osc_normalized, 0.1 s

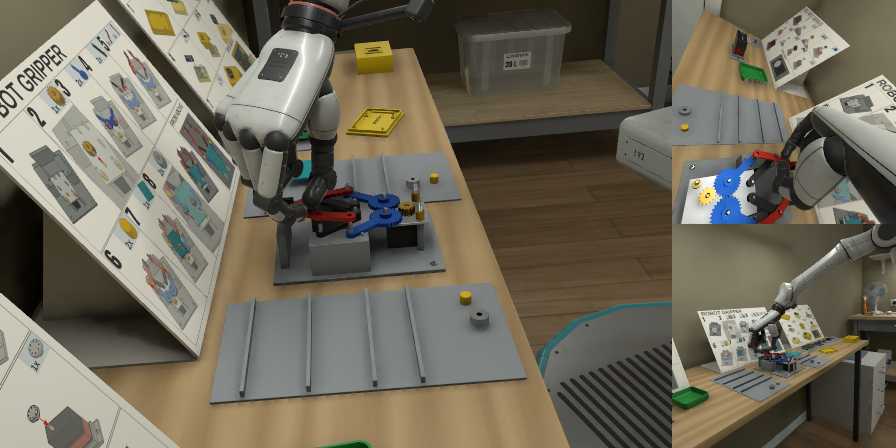R 723 19 868, -2 0 -100, 83 56 -1, 0, tips 24 53 155, 26 79 157, 9 64 89, -15 61 79, -31 60 72. Camera 914 695 1255, -28 -82 -50, -93 36 -9

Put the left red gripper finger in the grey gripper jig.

[0.000, 0.000, -0.010, 0.000, 0.001, 0.021, 1.00, 0.000, 0.000, 0.000, 0.000, 0.000, 0.000, 0.000, 0.000, 0.000, 0.000, 0.000, 0.000, 0.000, 0.000, 0.000]
